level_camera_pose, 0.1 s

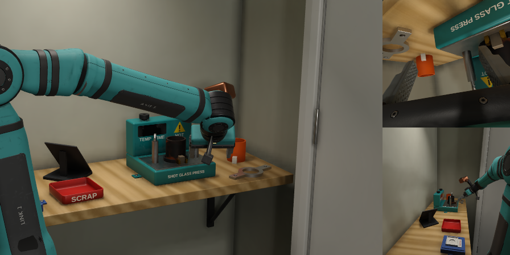R 61 491 1660, -2 68 73, -100 1 -4, 88. Camera 573, 0 25 97, 100 -2 0
R515623665498568573400501496088

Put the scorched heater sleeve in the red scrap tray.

R499621663491569571401500487078
